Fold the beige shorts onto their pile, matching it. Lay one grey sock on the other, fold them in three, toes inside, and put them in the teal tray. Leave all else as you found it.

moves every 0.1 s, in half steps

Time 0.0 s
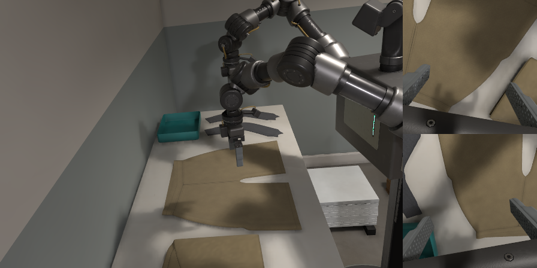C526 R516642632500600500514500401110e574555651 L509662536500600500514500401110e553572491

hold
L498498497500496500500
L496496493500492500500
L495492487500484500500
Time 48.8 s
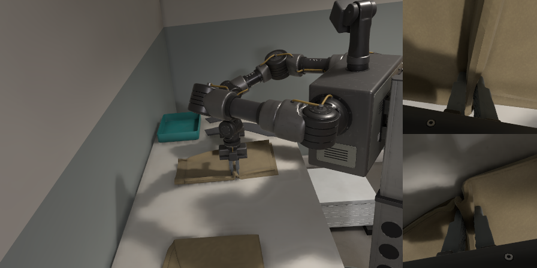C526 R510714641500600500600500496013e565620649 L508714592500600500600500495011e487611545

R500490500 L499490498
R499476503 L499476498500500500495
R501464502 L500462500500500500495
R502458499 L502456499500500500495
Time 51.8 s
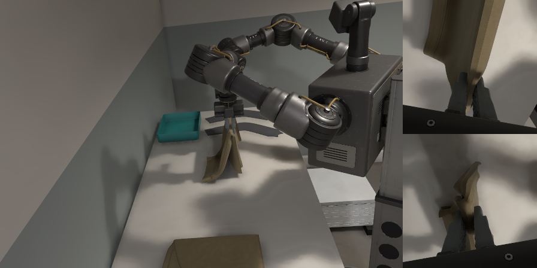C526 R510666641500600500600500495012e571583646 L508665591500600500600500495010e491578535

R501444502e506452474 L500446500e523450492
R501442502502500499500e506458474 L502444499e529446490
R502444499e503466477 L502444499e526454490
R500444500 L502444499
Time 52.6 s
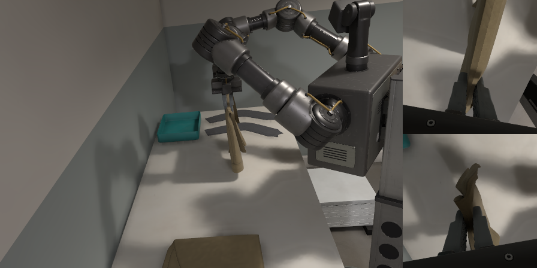C526 R510643642500600500600500495011e573567636 L508643592500600500600500495010e501560530

R502446499500500500495e503472468 L502446499e533460490
R500456500 L501454502
R500468500 L500468500
R500484500 L500484500
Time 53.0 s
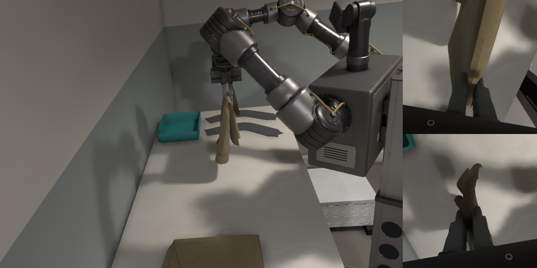C526 R510632641500600500600500495010e574562630 L508632592500600500600500495010e506553528

L500494500
hold
hold
hold
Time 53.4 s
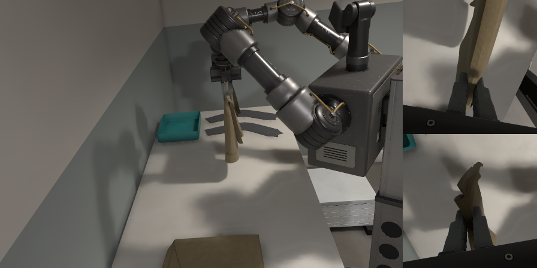C526 R510632641500600500600500495010e574562630 L508632592500600500600500495010e507553528

R500498500
hold
hold
hold
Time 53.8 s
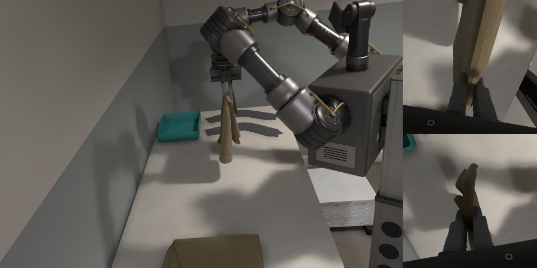C526 R510632641500600500600500495010e574562629 L508632592500600500600500495010e507553528

hold
hold
hold
hold
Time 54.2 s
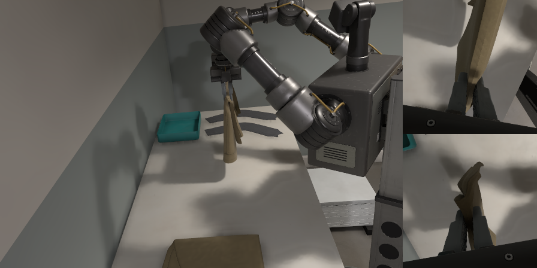C526 R510632641500600500600500495010e574562629 L508632592500600500600500495010e506553528

hold
hold
hold
hold
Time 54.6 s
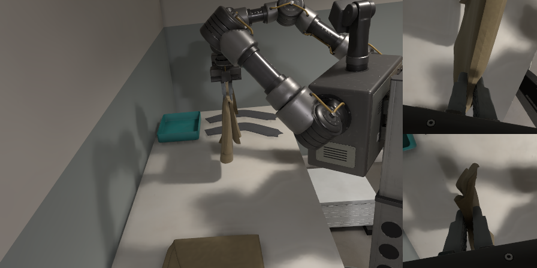C526 R510632641500600500600500495010e574562629 L508632592500600500600500495010e506553528

hold
hold
hold
hold
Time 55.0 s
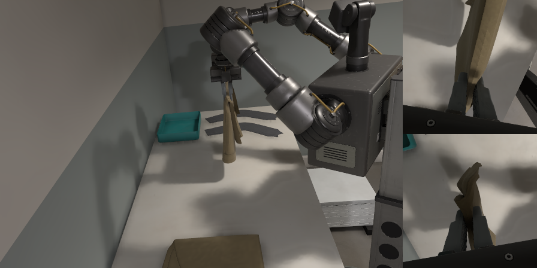C526 R510632641500600500600500495010e574562629 L508632592500600500600500495010e506553528

hold
hold
hold
hold
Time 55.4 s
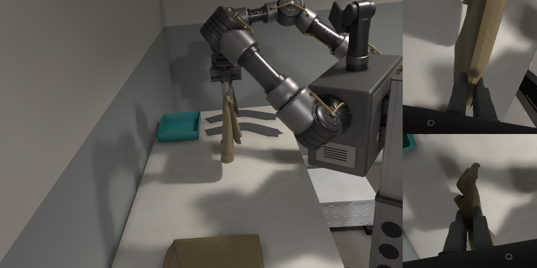C526 R510632641500600500600500495010e574562629 L508632592500600500600500495010e506553528

hold
hold
hold
hold
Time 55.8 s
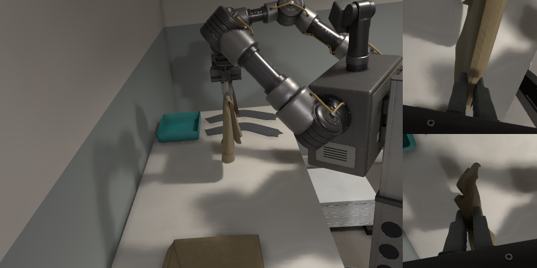C526 R510632641500600500600500495010e574562629 L508632592500600500600500495010e506553528

hold
hold
hold
hold
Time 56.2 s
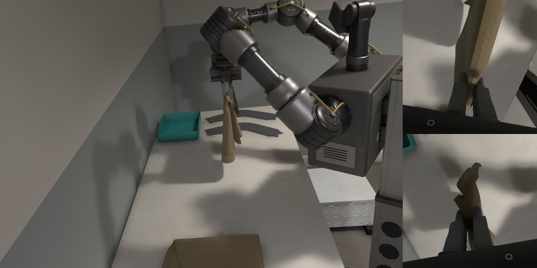C526 R510632641500600500600500495010e574562629 L508632592500600500600500495010e506553528

hold
hold
hold
hold
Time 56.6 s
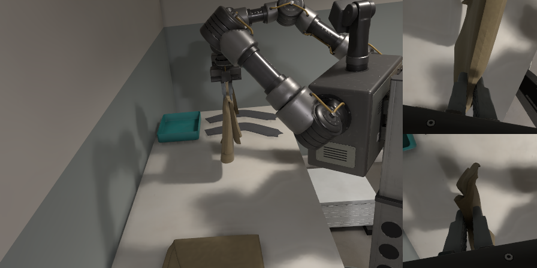C526 R510632641500600500600500495010e574562629 L508632592500600500600500495010e506553528

hold
hold
hold
hold
